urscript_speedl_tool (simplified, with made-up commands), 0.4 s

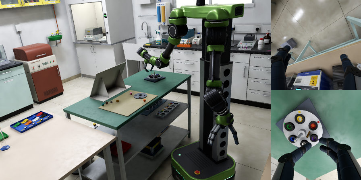R 80 739 2390, 1 100 8, -96 3 -28, 20, tips 0 -20 145, 12 17 147, -12 17 147. L 385 720 984, -12 93 -35, 97 19 16, 126, tips 0 75 145, 12 -74 147, -12 -74 147. Base. Camera 848, -4 37 93, 100 9 0

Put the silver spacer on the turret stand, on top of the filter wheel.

right: speedl(in_tool([0.133, 0.203, -0.006, -0.09, -0.10, -0.45]), a=5)
right: rq_move(219)
right: set_thumb([0.000, 0.000, 0.000])
right: set_index([0.000, 0.000, 0.000])
right: set_middle([0.000, 0.000, 0.000])
left: speedl(in_tool([-0.001, 0.000, 0.001, 0.00, 0.00, 0.00]), a=5)
left: rq_move(0)
left: set_thumb([0.000, 0.000, 0.000])
left: set_index([0.000, 0.000, 0.000])
left: set_middle([0.000, 0.000, 0.000])
set_base([0.000, 0.000, 0.000])
